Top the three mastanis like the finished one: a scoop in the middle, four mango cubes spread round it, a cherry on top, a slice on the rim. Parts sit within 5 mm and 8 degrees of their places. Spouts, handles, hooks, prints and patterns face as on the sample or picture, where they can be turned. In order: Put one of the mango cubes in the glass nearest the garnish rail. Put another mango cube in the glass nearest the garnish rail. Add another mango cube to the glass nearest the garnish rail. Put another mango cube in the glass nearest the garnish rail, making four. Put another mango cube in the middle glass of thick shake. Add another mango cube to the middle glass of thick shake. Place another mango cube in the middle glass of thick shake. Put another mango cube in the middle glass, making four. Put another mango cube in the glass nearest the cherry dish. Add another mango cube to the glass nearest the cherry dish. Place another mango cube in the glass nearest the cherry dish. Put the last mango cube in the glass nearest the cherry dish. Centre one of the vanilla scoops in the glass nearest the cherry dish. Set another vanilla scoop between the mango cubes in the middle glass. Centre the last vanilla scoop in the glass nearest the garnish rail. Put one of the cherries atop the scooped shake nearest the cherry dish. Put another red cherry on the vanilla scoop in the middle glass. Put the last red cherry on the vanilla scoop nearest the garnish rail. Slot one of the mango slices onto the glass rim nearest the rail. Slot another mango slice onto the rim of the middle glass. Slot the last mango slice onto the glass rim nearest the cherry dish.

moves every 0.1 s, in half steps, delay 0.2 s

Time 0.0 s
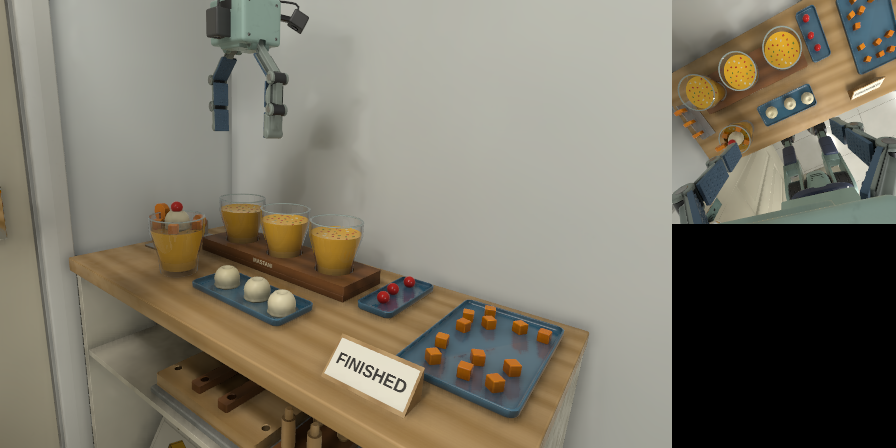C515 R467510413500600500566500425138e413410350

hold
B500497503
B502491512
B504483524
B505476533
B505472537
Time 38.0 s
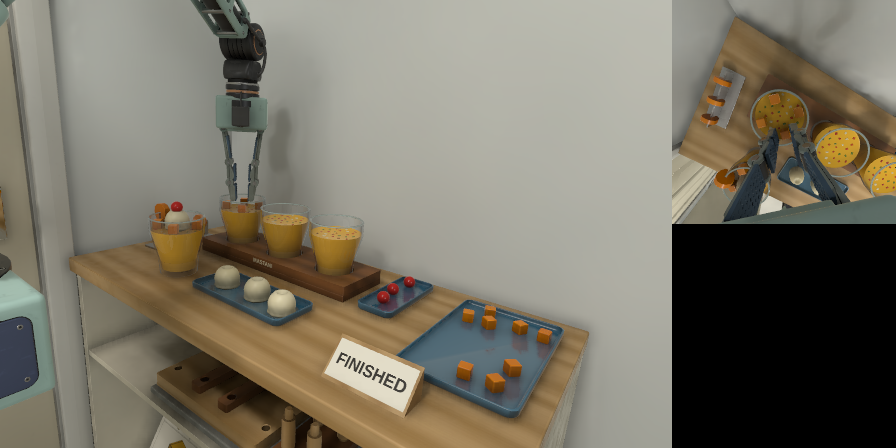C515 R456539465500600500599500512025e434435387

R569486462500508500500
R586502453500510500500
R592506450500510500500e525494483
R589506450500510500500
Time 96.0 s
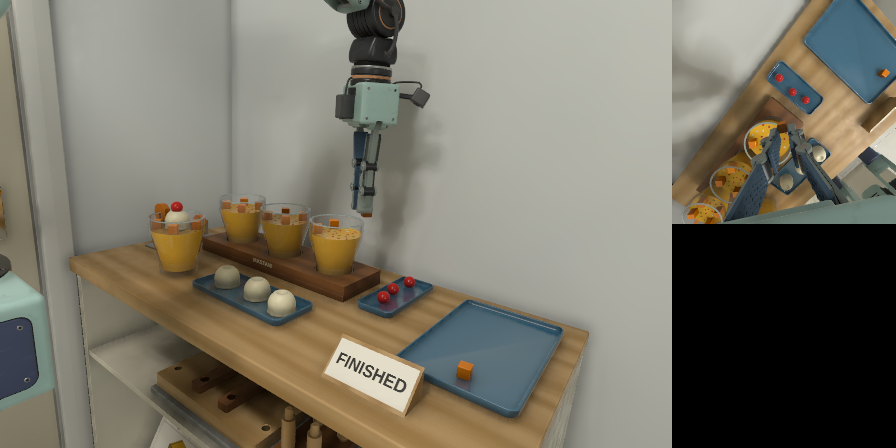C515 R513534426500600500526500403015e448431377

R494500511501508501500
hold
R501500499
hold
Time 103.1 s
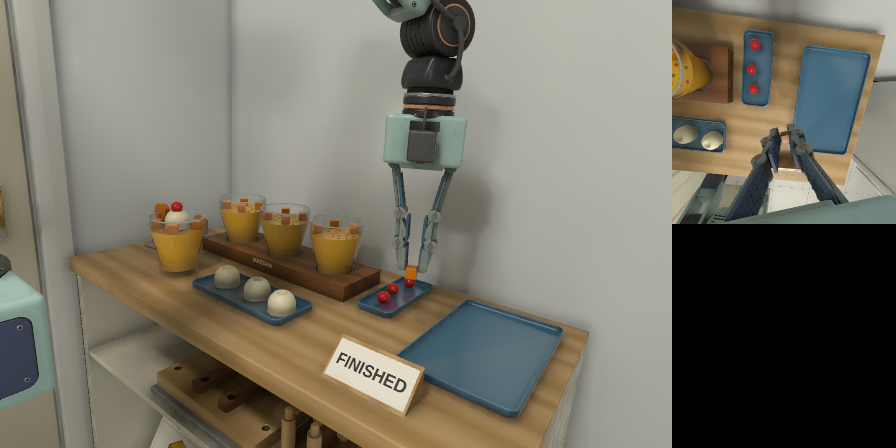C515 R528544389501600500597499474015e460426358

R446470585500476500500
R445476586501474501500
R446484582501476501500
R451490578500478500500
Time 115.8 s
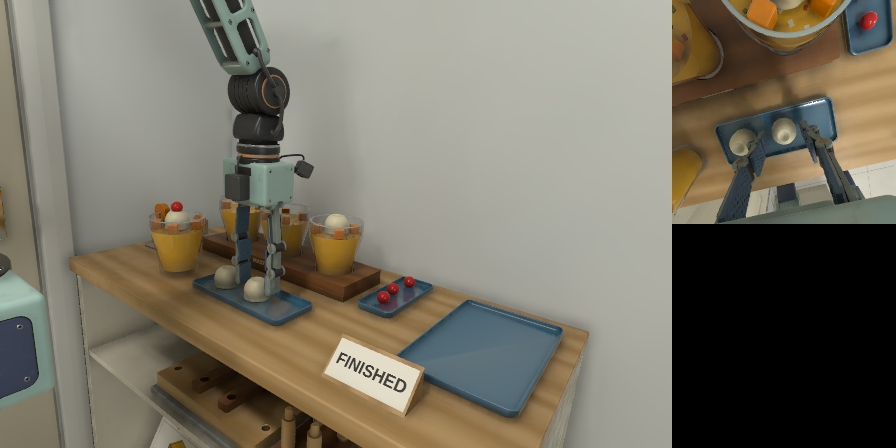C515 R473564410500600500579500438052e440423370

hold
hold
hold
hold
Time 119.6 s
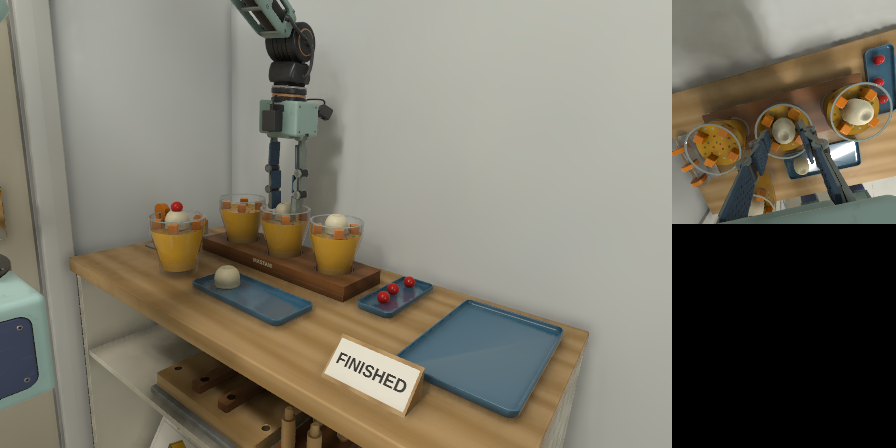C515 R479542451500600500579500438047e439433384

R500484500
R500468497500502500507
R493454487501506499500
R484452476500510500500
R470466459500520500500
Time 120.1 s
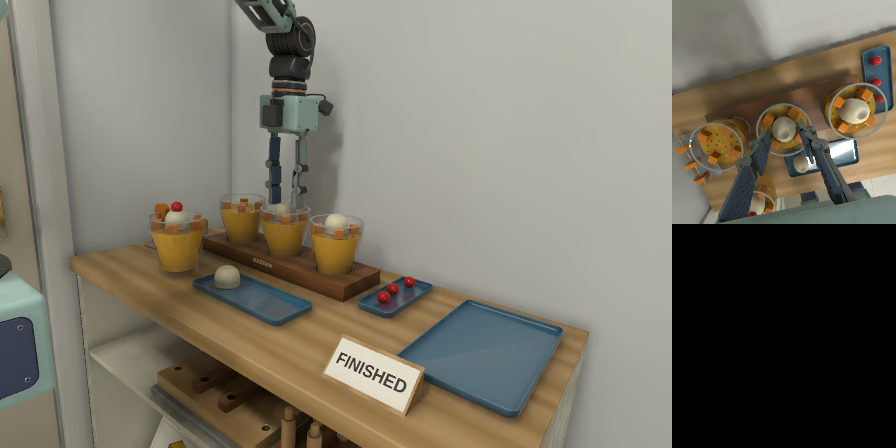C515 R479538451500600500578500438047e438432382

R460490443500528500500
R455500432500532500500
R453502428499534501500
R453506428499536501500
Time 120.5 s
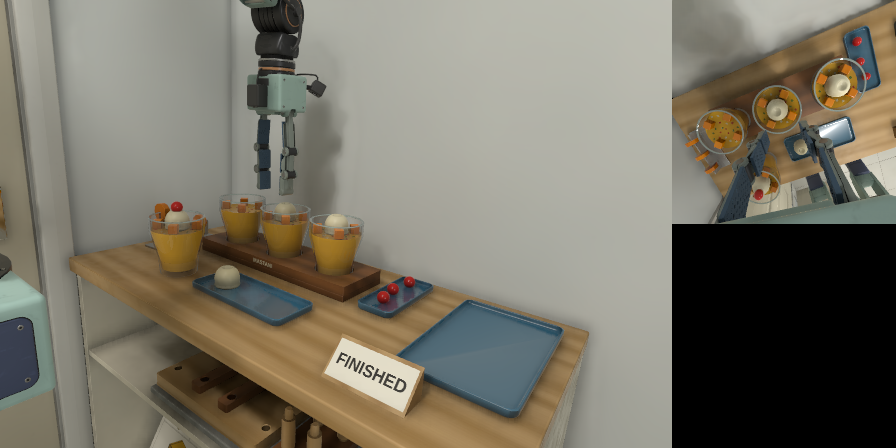C515 R474531443500600501569500427054e433424374

R453512431497534500500
R459536442497530500500
R469562455499524501500
R482580473499514501500
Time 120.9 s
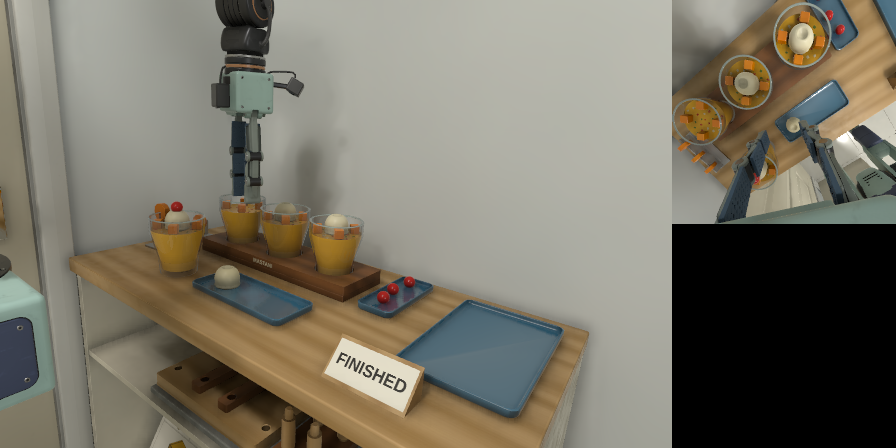C515 R463533427501600501547500412054e427417361

R493580490
R499562499
R500540500
R501518499
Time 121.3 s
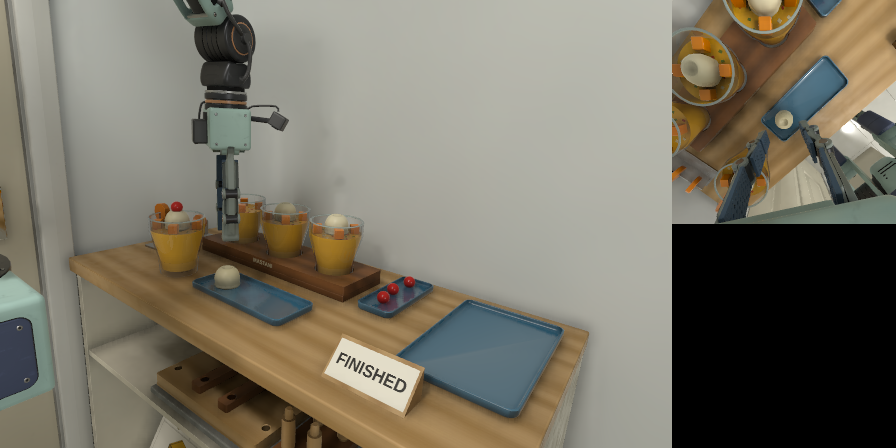C515 R459548421500600500537500407054e426418365

hold
hold
hold
R499514501
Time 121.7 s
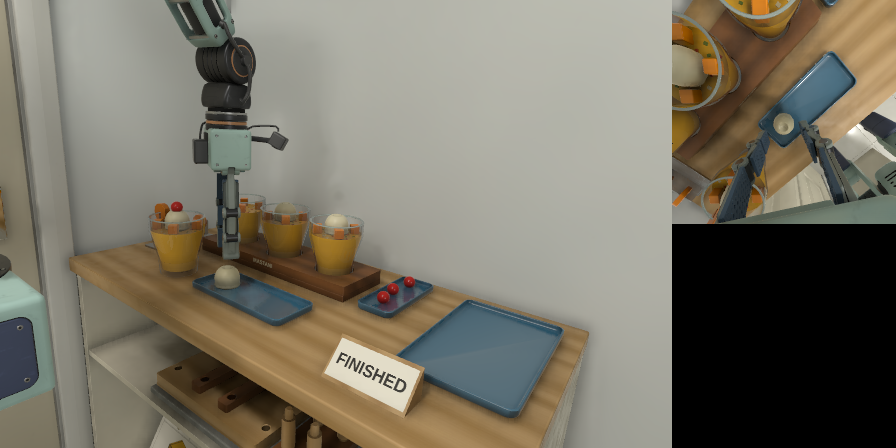C515 R459554421500600500537500407054e427420369

R497528500
R497538500
R500536500
R500530500
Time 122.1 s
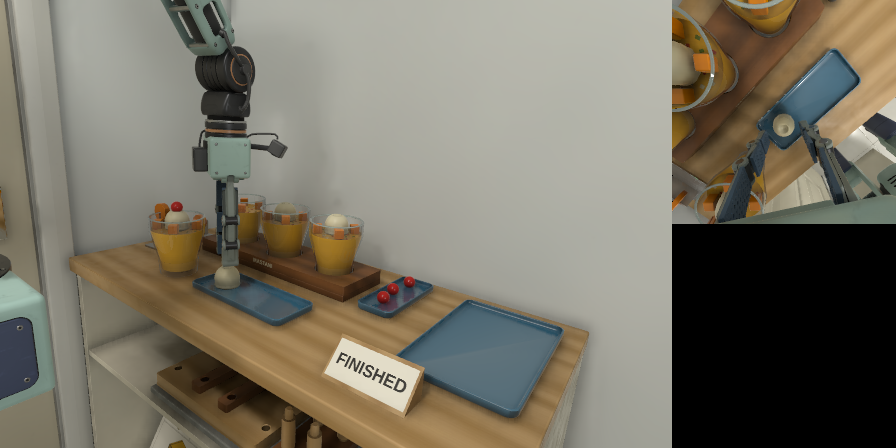C515 R458558421500600500537500407054e428421371

R500522500
R500512500
R500504500
R500502500
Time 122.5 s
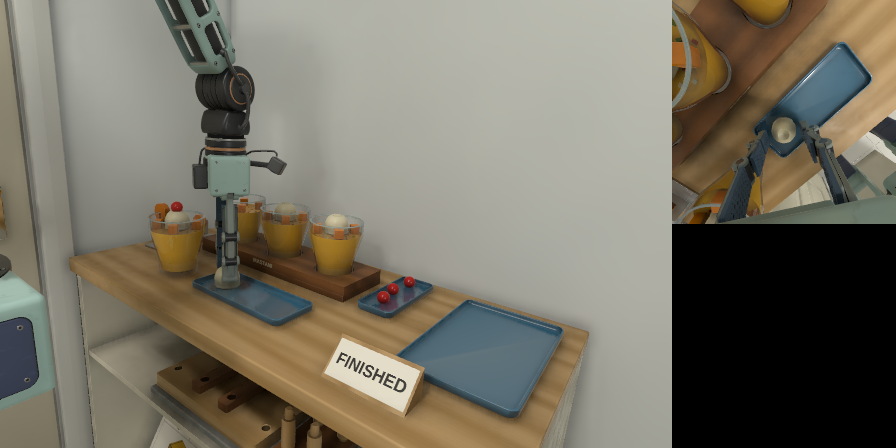C515 R458564421500600500537500407054e429424375

hold
hold
R500500500500500500477
hold
hold
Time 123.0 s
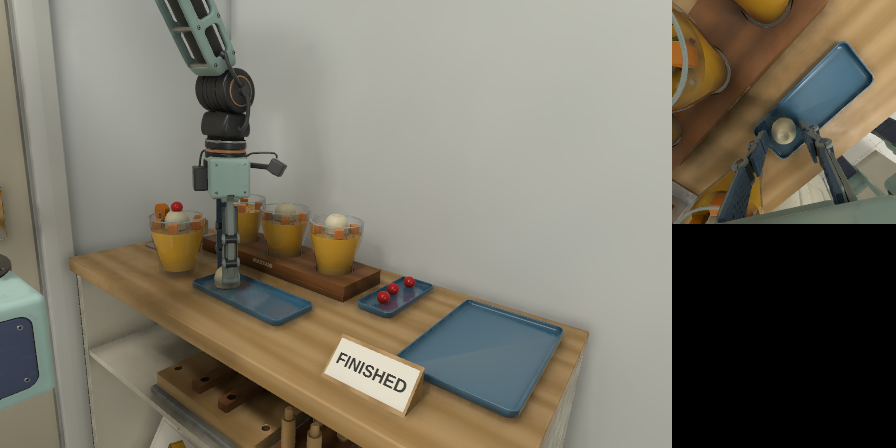C515 R458564421500600500537500407054e430424375

hold
hold
hold
hold
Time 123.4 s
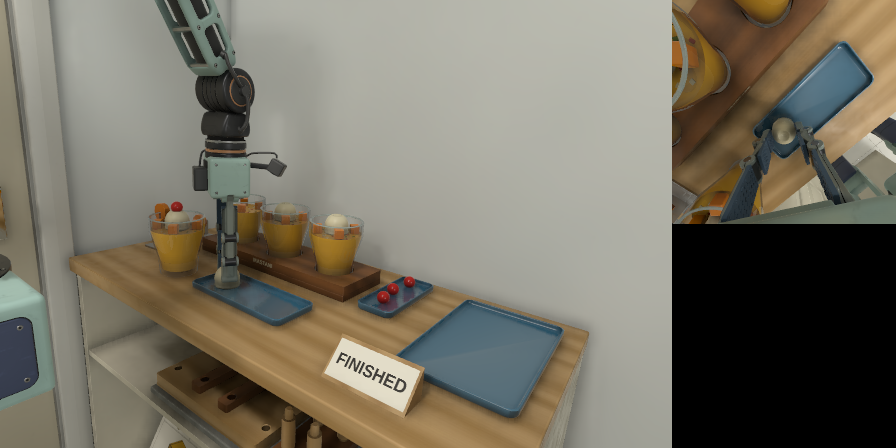C515 R458564421500600500537500407037e430425375

hold
hold
R500482500500500500497
R500462500
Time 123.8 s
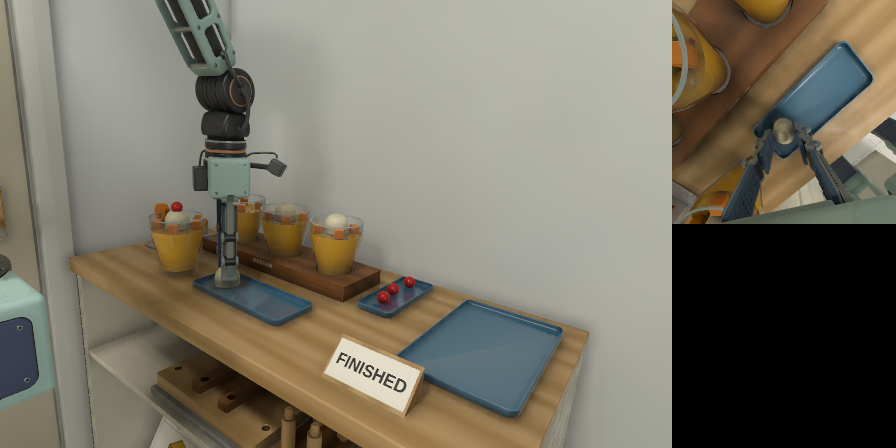C515 R458564421500600500537500407034e430425375

R500438500
R500422500
R500412503500498500500
R500410503500496500500
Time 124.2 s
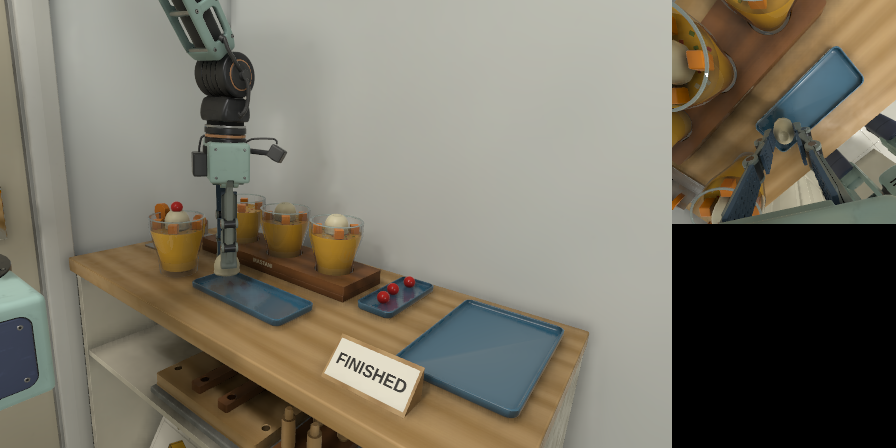C515 R458556421500600500537500407033e428421370

R500410508500490500500
R497418520499482501500
R496442552499476501500
R494466582499474499500
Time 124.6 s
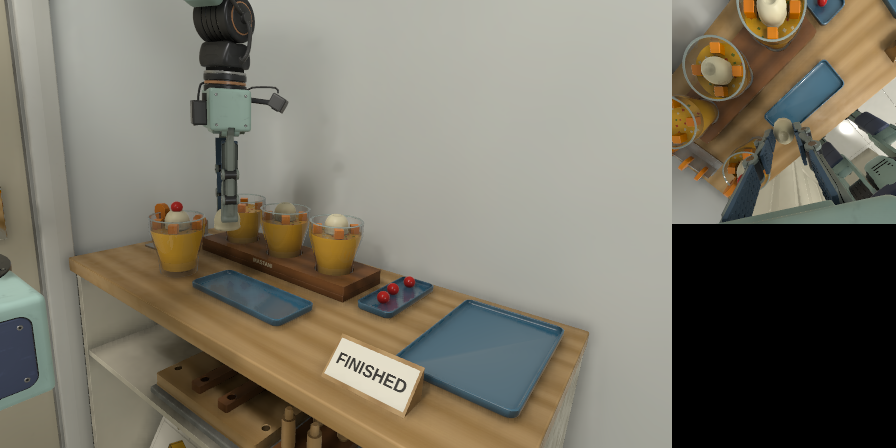C515 R458537422500600501541501409033e425415358

R493488600499472499500
R490498606500472500500e503540579
R492506607501474501500
R492510607501474501500
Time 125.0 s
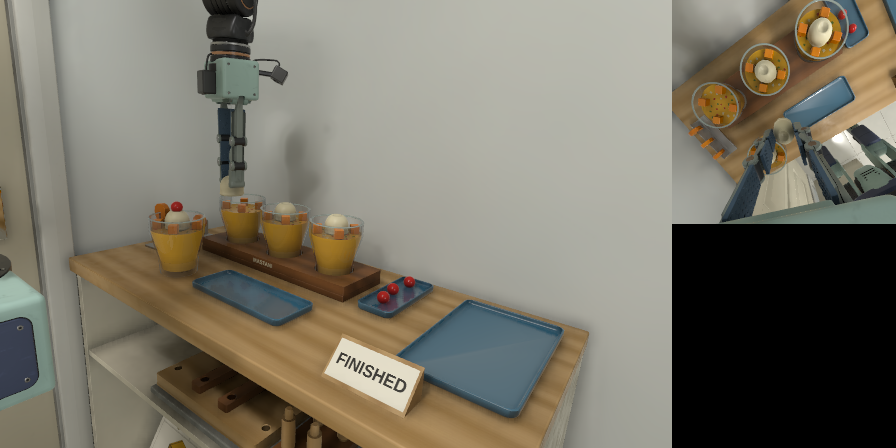C515 R457527437501600500557500418033e426418365

R493514600501476501500
R494516591501478499500
R496514566503482500500
R496510544503488500500
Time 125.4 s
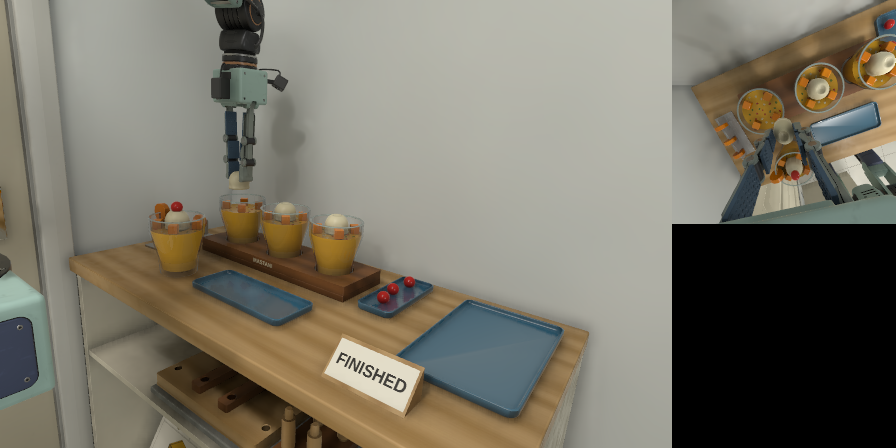C515 R456529460499600499572500431033e428430383

R500504520
hold
R500500500
hold
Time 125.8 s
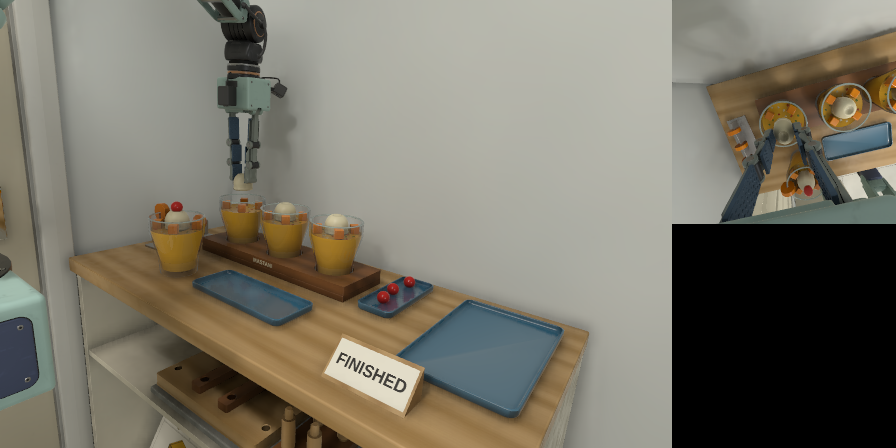C515 R455532471500600499578500438033e429437391

R500502500
R499518499
R499536499
R499544501
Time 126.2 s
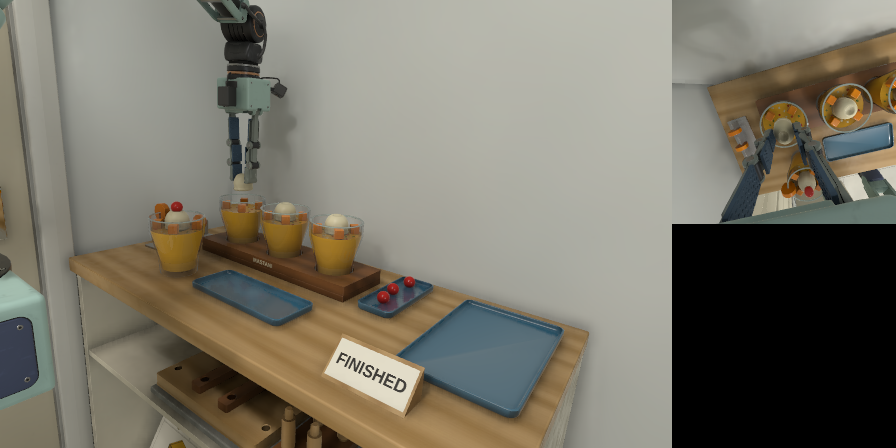C515 R455532471500600500578500438033e429437390

R500540500
R500524500
R500510500500500500514
R500504500
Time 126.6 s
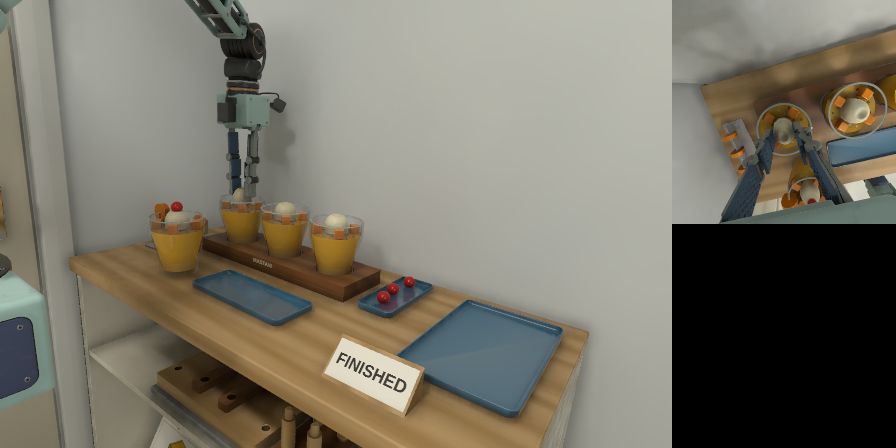C515 R455540471500600500578500438033e429439392

hold
hold
hold
hold
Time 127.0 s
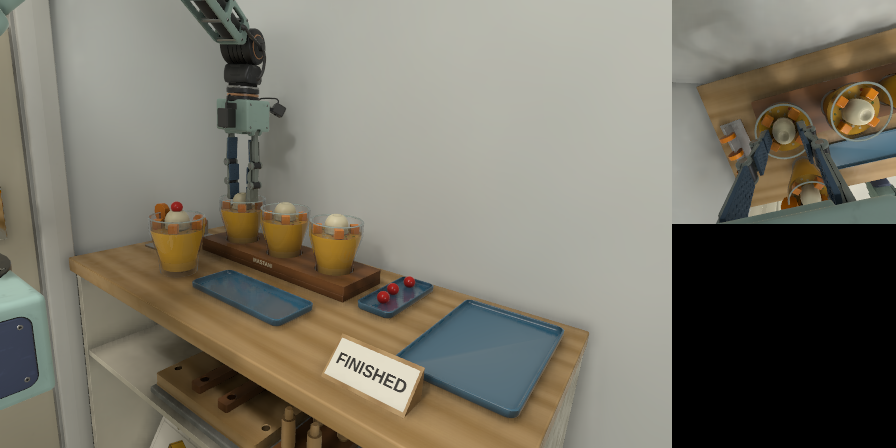C515 R455542471500600500578500438047e429440393

R500482500
R504466499500500500484
R516452490
R532452479
R557470460
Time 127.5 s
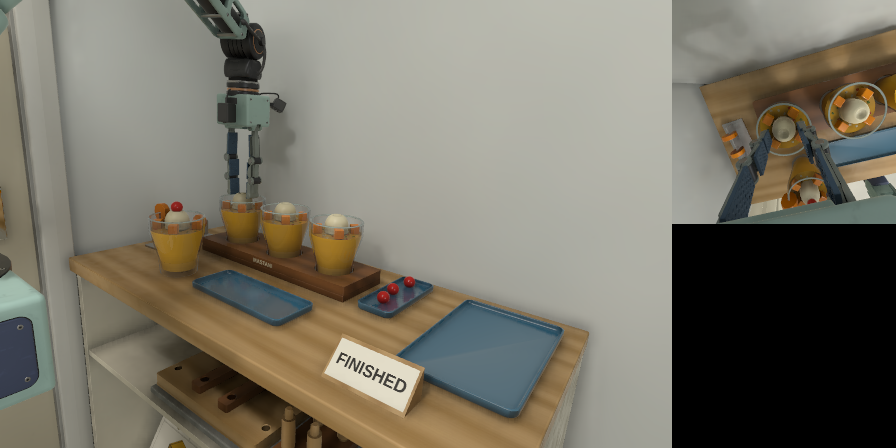C515 R455538471500600500578500438044e429439392

R575492448
R585502443
R586504442
R585504440
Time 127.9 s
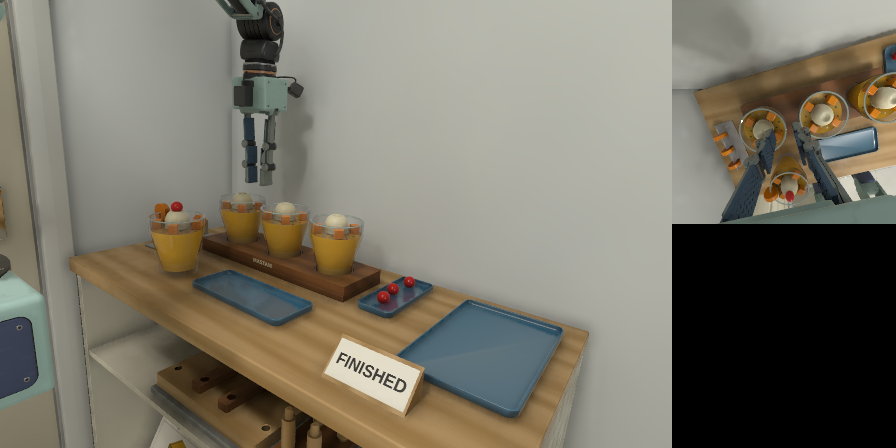C515 R466531463500600500578500438031e433434386

R586504439
R588504440
R588502440
R586504442
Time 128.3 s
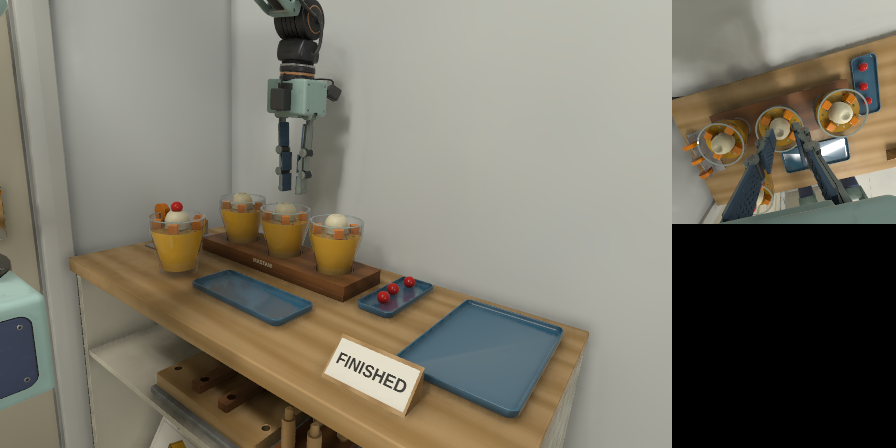C515 R485532450500600500578500438031e441431380

R586504442
R588504440
R586504439
R578508445e531510491
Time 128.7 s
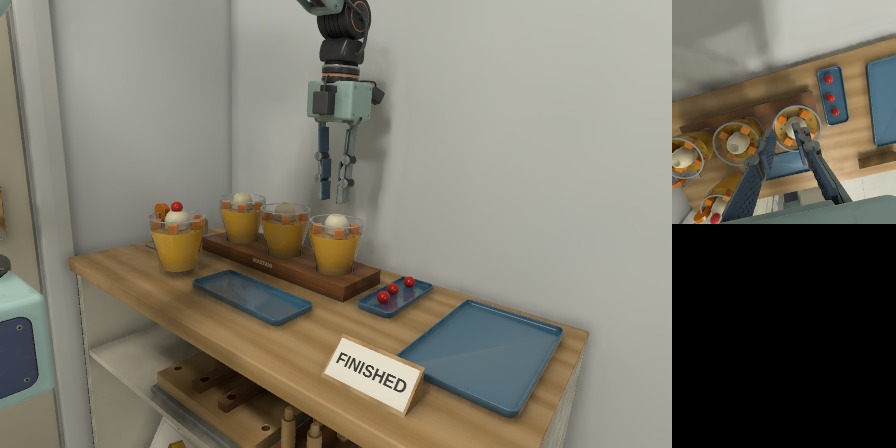C515 R504533437499600500578501438031e450431376

R569516453
R554536466
R540558474
R527576482
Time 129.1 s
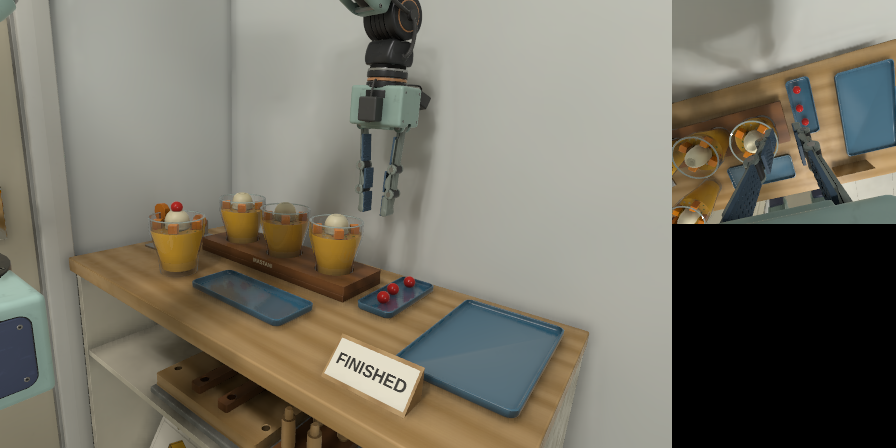C515 R521535425499600500578501438031e458433374

R520582486
R514564491501500499500
R508542494
R503520497
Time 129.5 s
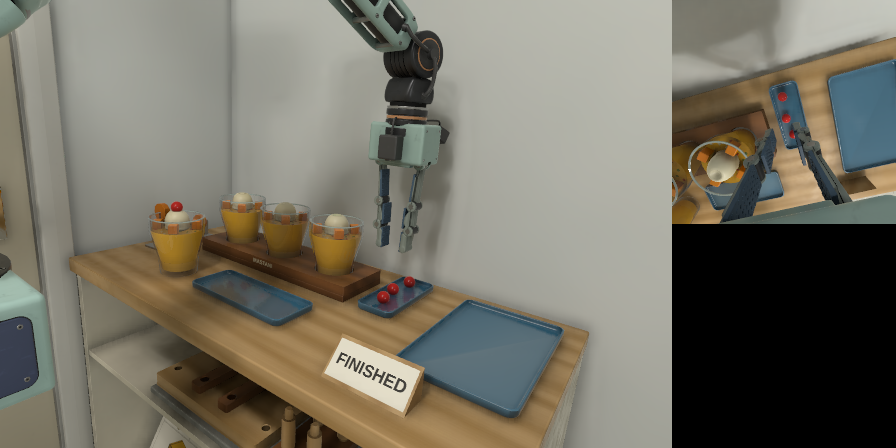C515 R528550420499600500578500438031e465440376

hold
hold
hold
R500514503
